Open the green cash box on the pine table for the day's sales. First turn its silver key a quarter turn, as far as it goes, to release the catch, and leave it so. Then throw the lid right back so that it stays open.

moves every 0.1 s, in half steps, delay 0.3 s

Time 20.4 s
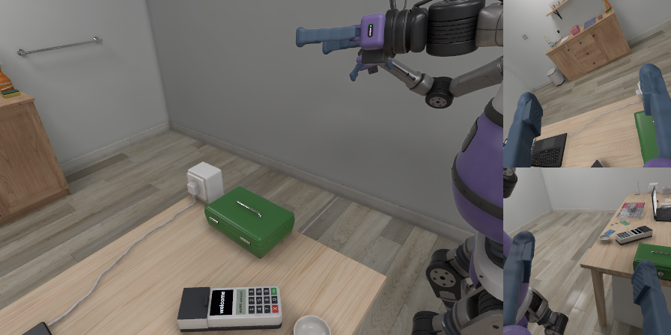C532 R588573508471509405413538530100e672607545 L520529400417515554556528578100e618515310

hold
R500504500 L500504500
R500516500e500516500 L500516500e500516500
R500530500e500532500 L500532500e501530502
R500542500e500542500 L500542500e499542498
R500550500e504544499 L500550500e494552494
R500548500e502542499 L500548500e494548496
R500540500e500540500 L500540500e500540500
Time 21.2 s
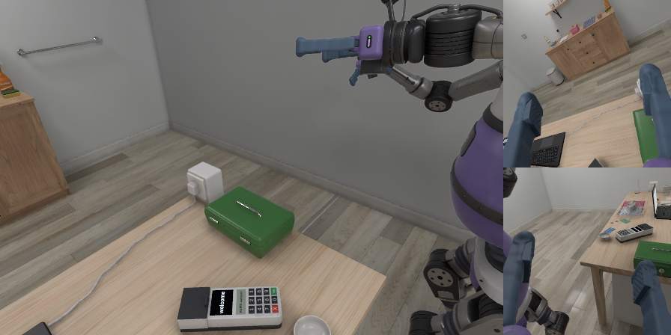C532 R588580508471509405413538530100e673613545 L520536400417515554556528578100e617521309

R500538500e500540500 L500538500e500538500
R500538500e500538500 L500538500e500538500
R500536500e498538501 L500536500e501536502
R500538500e498540501 L500538500e501536502
R500538500e500540500 L500538500e501538502
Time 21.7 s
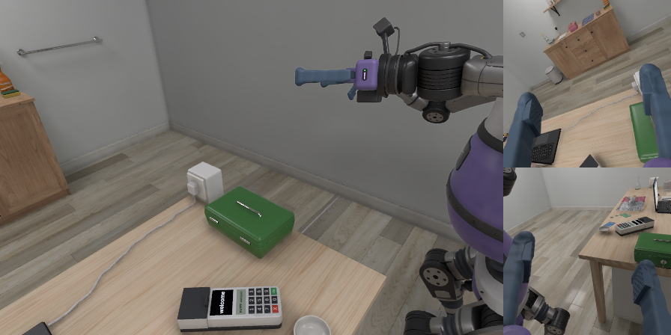C532 R588592508471509405413538530100e673624545 L520548400417514554556528578100e617533309

R500534500e498538501 L500534500e503534503
R500522500e497530503 L500522500e509522507
R500508500
L500502500
hold
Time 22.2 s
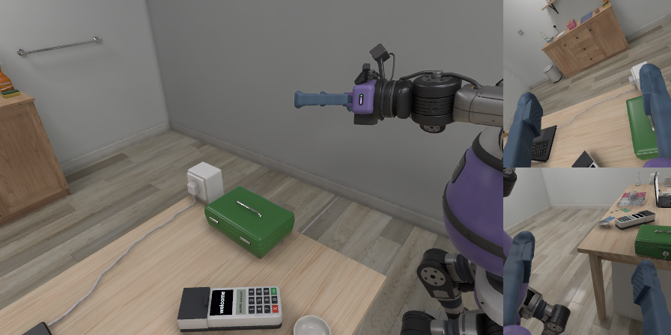C532 R588601508471509405413538530100e672635545 L520557400417514554556528578100e618543310

hold
hold
L493522498508498499500
L482548498516494498500
L471574502524488496500
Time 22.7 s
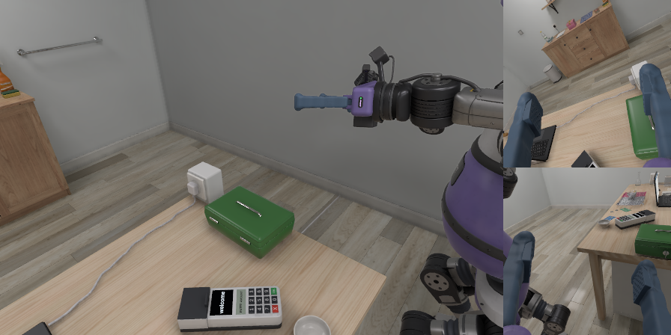C532 R588601508471509405413538530100e672635545 L520557400417515554556528578100e618543310

L470592511527482492500
L474598522525478487500
L477598530522476484500
L481592536514472480500
L485582541507470478500
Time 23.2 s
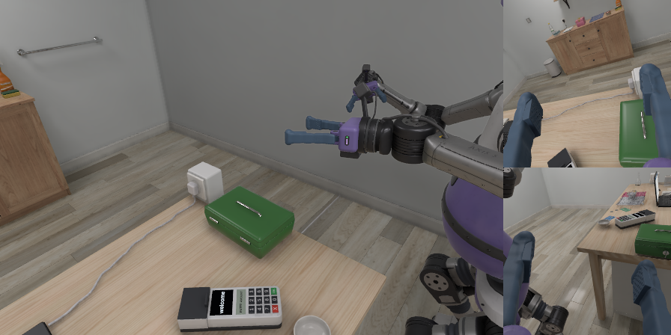C532 R588601508471509405413538530100e672635545 L513578402411509545546507589100e596570305

L491574546502470476500
L496568548498468477500e405620604
L500560553494468479500
L501554557493470479488
L504552558491468480500
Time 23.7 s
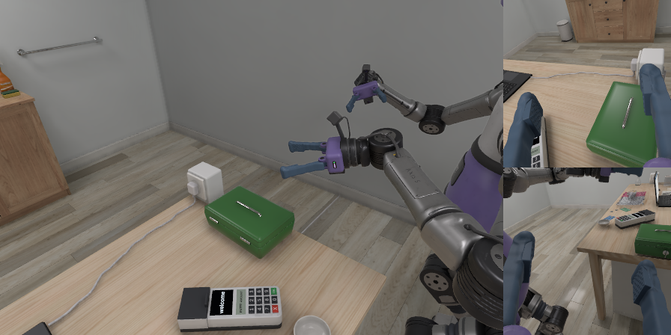C532 R588601508471509405413538530100e672635545 L510600414405525520519494598100e569600324

L507546555490470483475
L506532540492480488500
L504518524495488493500
L503512514496492495500
L503512514497492497500
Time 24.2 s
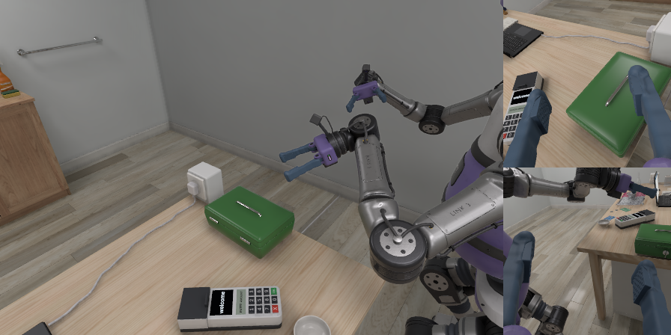C532 R588601508471509405413538530100e672635545 L511612428409542493493501600075e555616357

L501512515497492497500
L506510528497496497500e484472527
L509508537499500496500e469412520
L503510516497492497488e467374510
L498522505494480494500e477396531
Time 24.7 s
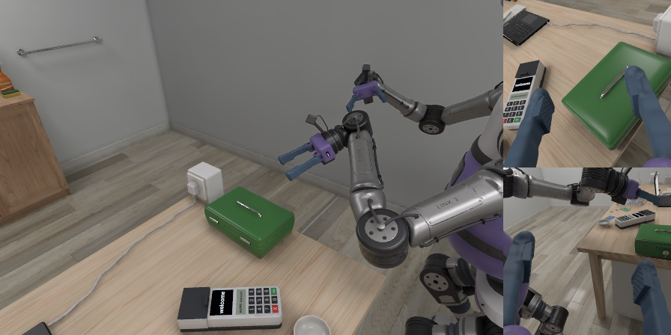C532 R588601508471509405413538530100e672635545 L512616434412544485486505599075e553615366

L499536526492476490500e485412571
L504546547490474489488e492424603
R501500502e502498499 L506550557487468492500e506444625
Re500502500 L504560560488466496487e519476636
L501570561492466501500e530512632
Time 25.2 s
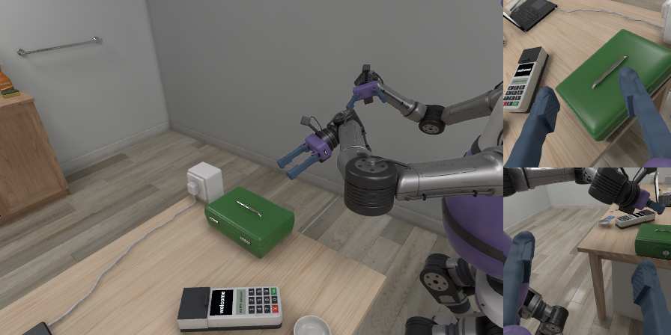C532 R588601508471509405413538530100e672635545 L512623442418547467469513594051e547588381

L495580557496466506488e541538628
L489592546500468513500e550550612
L483596536506474517500e554566591
L480592522509482518500
L481582511510486517500
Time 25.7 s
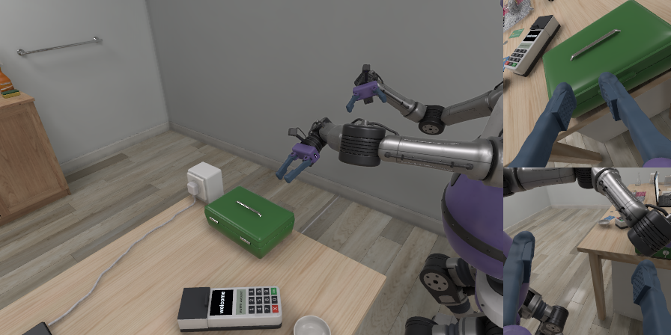C532 R588601508471509405413538530100e672635545 L511643457433541438439517577026e557591417

L482564504512492515500
L487546500508496510500
L493524498
hold
L499502498
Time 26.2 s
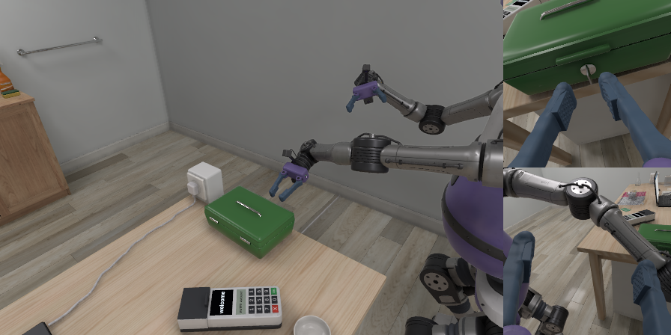C532 R588601508471509405413538530100e672635545 L507662461436537433428500569026e569608430

hold
hold
L490504489497500503492
L479506478494500506500
L476508475491500510500
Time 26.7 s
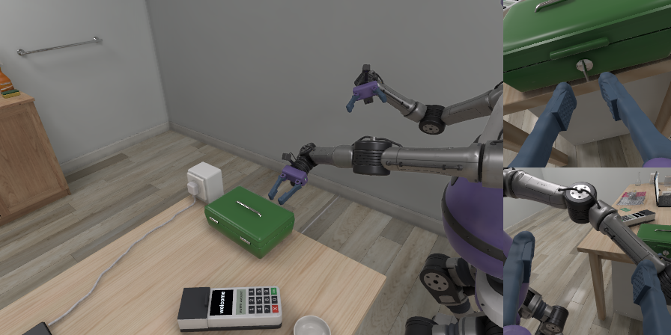C532 R588601508471509405413538530100e672635545 L507663461436537433428500569026e569609430

L477510476491500510500
L483508483492500507500
L489506487492500507500
L494502494
hold
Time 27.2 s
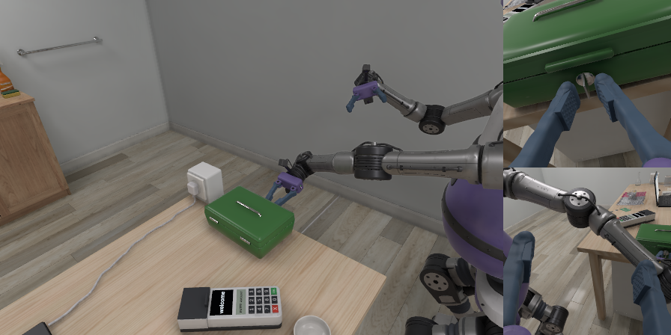C532 R588601508471509405413538530100e672635545 L501665455434527430428500569018e571614430

hold
L500500500500500500482
hold
hold
hold
hold
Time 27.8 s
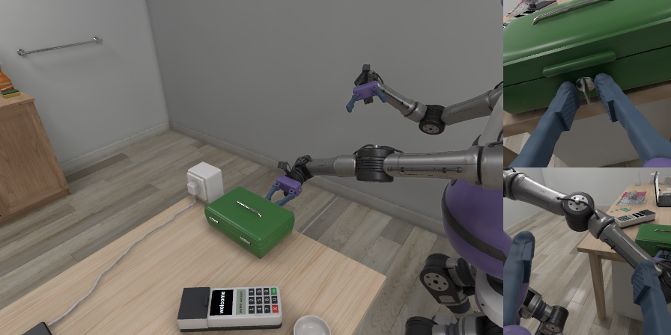C532 R588601508471509405413538530100e672635545 L500666454433524430428500569013e572615431

hold
L500500500476510475500
L500500500450518448500
L500500500436522434500
L500500500430526427500
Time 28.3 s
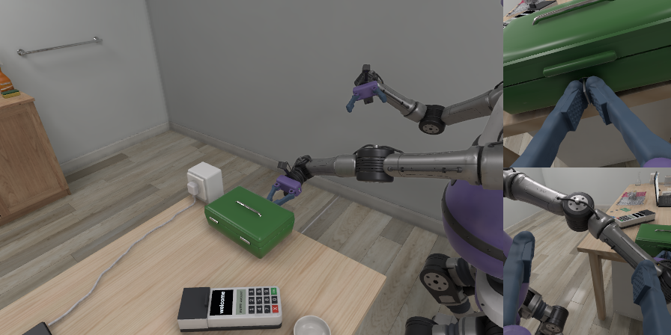C532 R588601508471509405413538530100e672635545 L500666454433524430428504570001e572615430

L500500500426528424500
L500500500429528426500e498492505
L501500502431526427500
L501500502436524434500
L501500502453518453500
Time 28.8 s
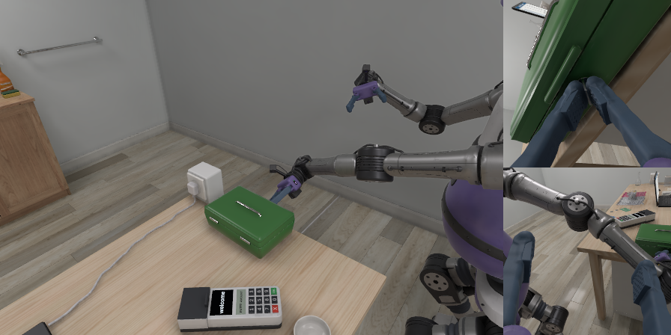C532 R588601508471509405413538530100e672635545 L500666454433524430473580553002e573615431

L501500502473512471510
L499500503488506485509
L499500503495504493500
L500502500
L499500498500500500500
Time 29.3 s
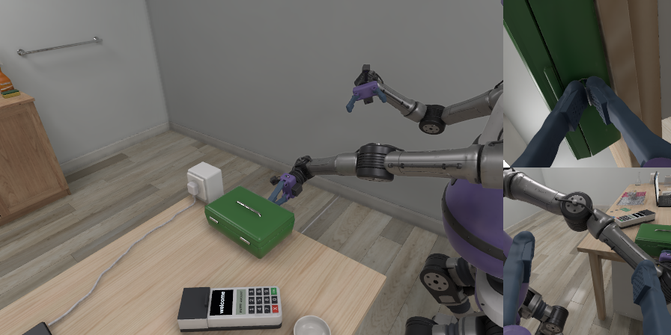C532 R588601508471509405413538530100e672635545 L500666454433524430519597514012e573614432

L500500500
hold
hold
hold
hold
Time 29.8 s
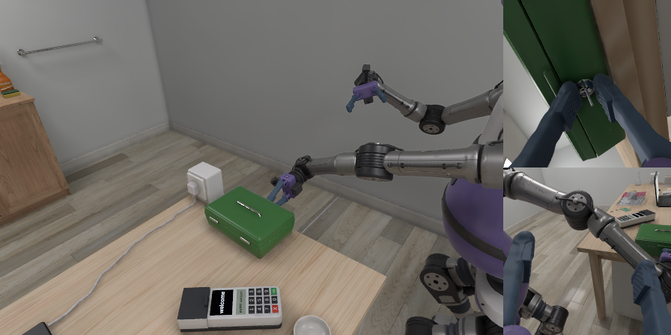C532 R588601508471509405413538530100e672635545 L500666454433524430521597513015e573614432

hold
L511494507499510504508
L523488511500520506515
L527476505500526511500
L527468497498530513500e450450448
L519468487498532513500
L508472480499534515500
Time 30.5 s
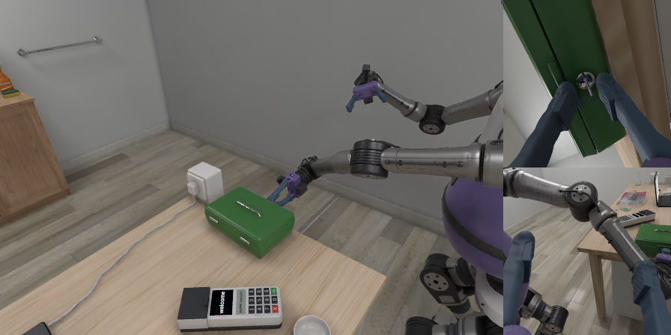C532 R588601508471509405413538530100e672635545 L504663456423520440518598510030e564606425

L494482479499534515500
L484492480500530513500
L486498484499522509500
L490498489499512504500e490498478
L494500494499506503500e493508479
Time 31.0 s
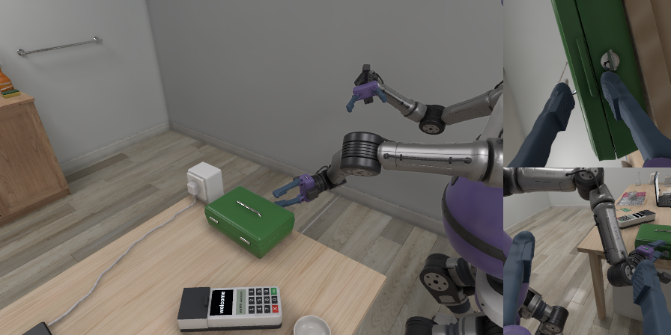C532 R588601508471509405413538530100e672635545 L505657451406508467507600506030e555596412

L497500497500502500500e495508487
L497492497503498497500e495494485
R500500500 L497480499506498494500
L497472497510500492500
L494468496510500492500
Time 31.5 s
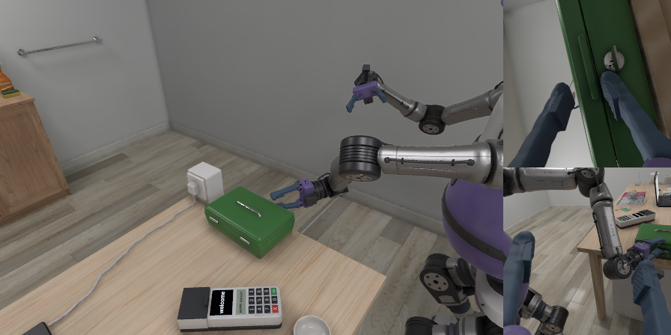C532 R588601508471509405413538530100e672635545 L504656449404508473506600506030e553596407

L491468493508500493500
L490472491508500493500
L490474489508500493500
L490476489506500494500
L493486492
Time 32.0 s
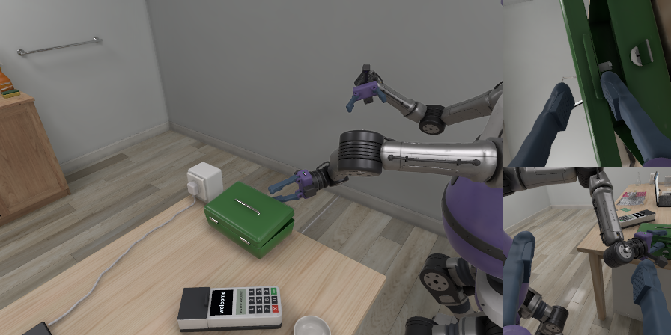C532 R588601508471509405413538530100e672635545 L502649448405518474514598515030e550588400

hold
hold
L491480493507500495500
L484460485513502489500
L476444475517502483500
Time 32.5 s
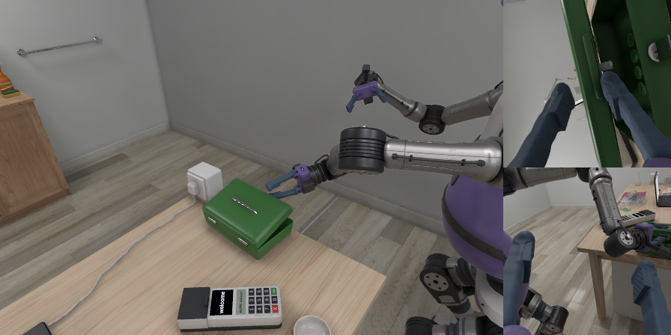C532 R588601508471509405413538530100e672635545 L501645446406521475517597517030e549585396

L469440466520502480500
L461440461525502481500
L454446455525502481497
L450456450524504479500
L447464447524504479495
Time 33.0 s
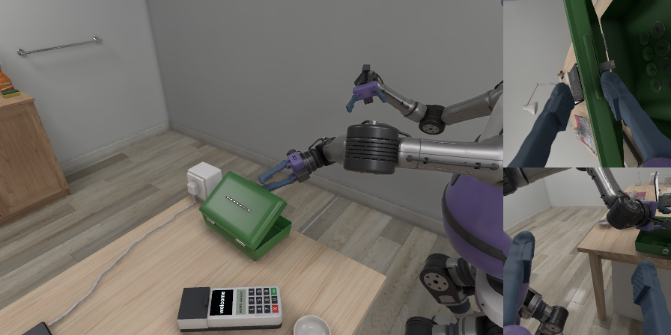C532 R588601508471509405413538530100e672635545 L494631439410540482532588534030e548574377

L446470445524502479500
L444478444524502479500
L443488442525502481500e520502438
L443492442525502481497
L449498446523502481500
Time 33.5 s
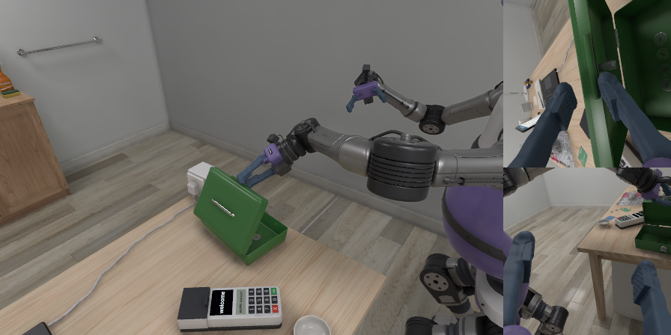C532 R588601508471509405413538530100e672635545 L480621425420560496550570551025e552572354

L456504454522502484500
L466508465517502488500
L476512475511500490500
L489510487
hold
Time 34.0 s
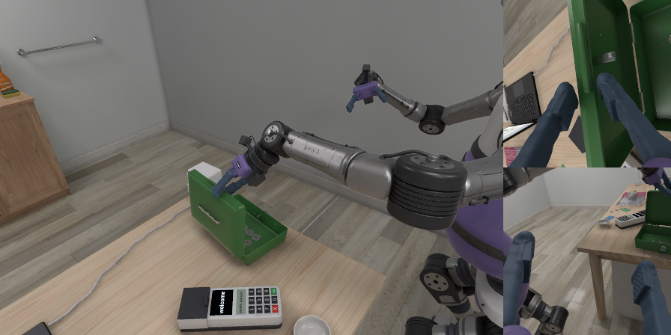C532 R588601508471509405413538530100e672635545 L467621412431571512561549562022e556575344

L504508499
hold
L500500500500500500500
hold
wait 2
L501502502500500500525
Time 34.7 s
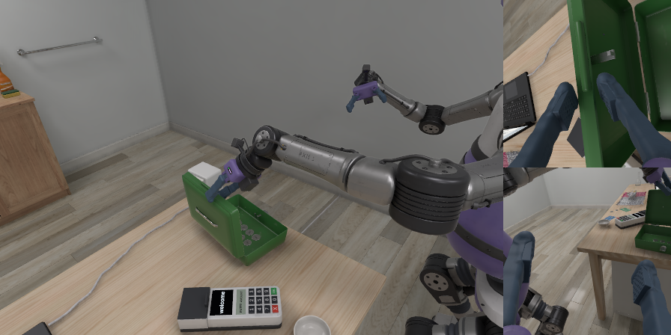C532 R588601508471509405413538530100e672635545 L465621410432572514562546564022e556575343

hold
hold
hold
L502498499500500500528
L515490499499500498500
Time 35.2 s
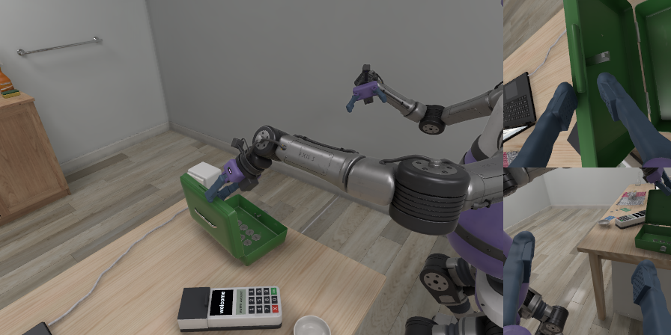C532 R588601508471509405413538530100e672635545 L465621410432572514562546564041e556575343

L531480497499500498539
L547462494
L556446491
L549444489
L535456490
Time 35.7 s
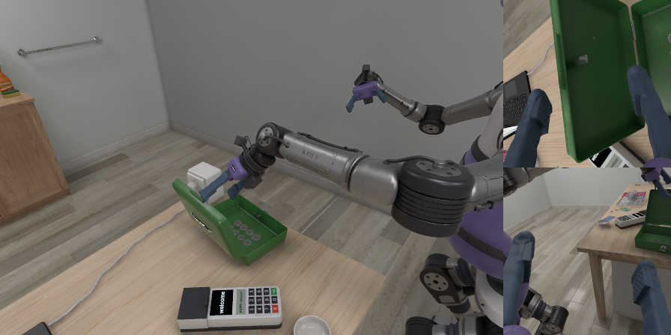C532 R588601508471509405413538530100e672635545 L470618410433573513562546563099e558574339

L519476493
L506490498
hold
hold
hold
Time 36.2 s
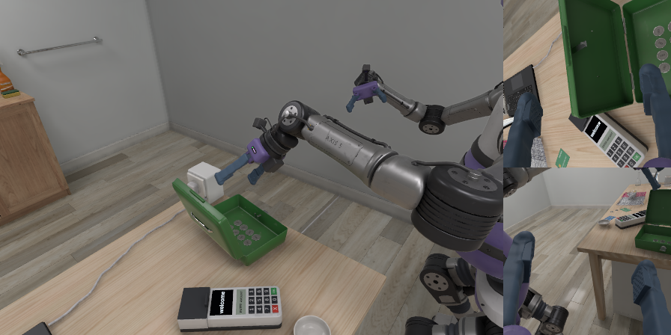C532 R588601508471509405413538530100e672635545 L479607407433573514562546563100e562573334

hold
hold
hold
hold
hold
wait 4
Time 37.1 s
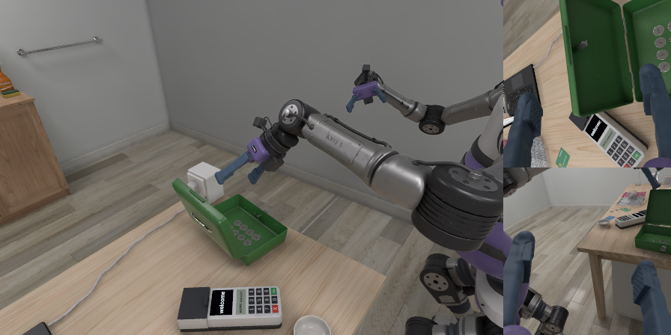C532 R588601508471509405413538530100e672635545 L479607407433573513562546563100e561573334

hold
hold
hold
hold
hold
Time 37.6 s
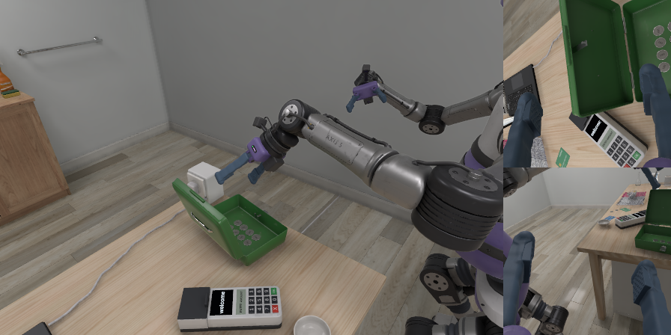C532 R588601508471509405413538530100e672635545 L479607407433573513562546563100e561573334

done
